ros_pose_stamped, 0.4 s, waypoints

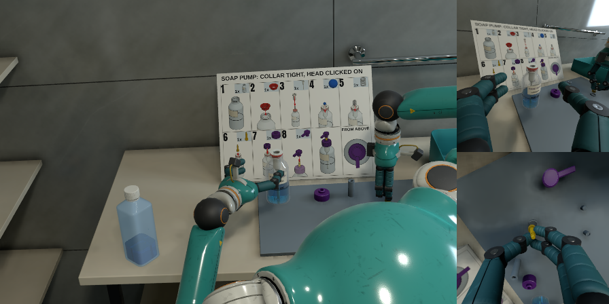R 386 -410 856, 0 0 -100, -60 80 0, 0, tips 0 -7 144, 12 9 147, -12 2 144. L 547 -152 952, 45 -89 -9, -89 -45 0, 83, tips 0 51 145, 12 -50 147, -12 -49 146. Base. Camera -578 674 1768, 73 -48 -48, -58 -81 -7
right_pose: {position: {x: 0.3860, y: -0.4105, z: 0.8564}, orientation: {x: 0.314, y: -0.949, z: 0.002, w: 0.001}}
right_gripper: {position: 0.0000}
right_thumb: {thumb_x: 0.0000, thumb_y: -0.0066, thumb_z: 0.1444}
right_index: {index_x: 0.0115, index_y: 0.0089, index_z: 0.1469}
right_middle: {middle_x: -0.0115, middle_y: 0.0021, middle_z: 0.1443}
left_pose: {position: {x: 0.5472, y: -0.1524, z: 0.9521}, orientation: {x: 0.629, y: -0.389, z: 0.573, w: 0.354}}
left_gripper: {position: 0.0831}
left_thumb: {thumb_x: 0.0000, thumb_y: 0.0506, thumb_z: 0.1455}
left_index: {index_x: 0.0115, index_y: -0.0497, index_z: 0.1466}
left_middle: {middle_x: -0.0115, middle_y: -0.0495, middle_z: 0.1464}
base: {forward: 0.0000, left: 0.0000, turn_left: 0.000}

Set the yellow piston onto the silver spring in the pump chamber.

right_pose: {position: {x: 0.4110, y: -0.3911, z: 0.9126}, orientation: {x: 0.314, y: -0.949, z: 0.001, w: 0.002}}
right_thumb: {thumb_x: 0.0000, thumb_y: 0.0019, thumb_z: 0.1398}
right_index: {index_x: 0.0115, index_y: -0.0025, index_z: 0.1421}
right_middle: {middle_x: -0.0115, middle_y: -0.0011, middle_z: 0.1429}
left_pose: {position: {x: 0.5470, y: -0.1523, z: 0.9522}, orientation: {x: 0.629, y: -0.389, z: 0.573, w: 0.354}}
left_gripper: {position: 0.0837}
left_thumb: {thumb_x: 0.0000, thumb_y: 0.0512, thumb_z: 0.1454}
left_index: {index_x: 0.0115, index_y: -0.0501, index_z: 0.1466}
left_middle: {middle_x: -0.0115, middle_y: -0.0497, middle_z: 0.1464}
base: {forward: 0.0000, left: 0.0002, turn_left: 0.000}
